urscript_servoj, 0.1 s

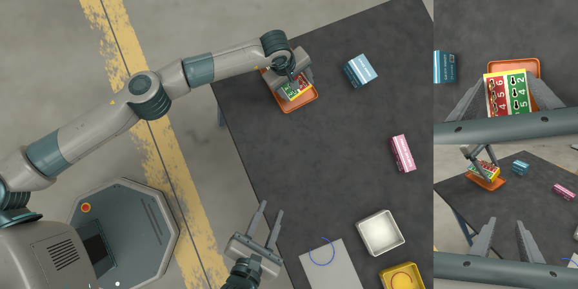R joints 69 39 -50 124 -125 79 39, 663 -89 184, 67 46 -58, 57 -82 -1, 40. L joints 88 14 -69 26 -95 73 -74, 923 197 62, 34 -31 -89, -94 -16 -31, 80. Torso joints 576. Camera 569 43 1038, 5 10 -99, 91 -42 0
servoj([1.2082, 0.6771, -0.8767, 2.1720, -2.1878, 1.3737, 0.6809]) # right
rq_move(176) # right
servoj([1.5315, 0.2358, -1.1983, 0.4543, -1.6657, 1.2774, -1.2947]) # left
rq_move(96) # left
set_torso([0.576])

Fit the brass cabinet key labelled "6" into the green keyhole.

servoj([1.5146, 0.2358, -1.2012, 0.4493, -1.6679, 1.2617, -1.3146]) # left
rq_move(116) # left
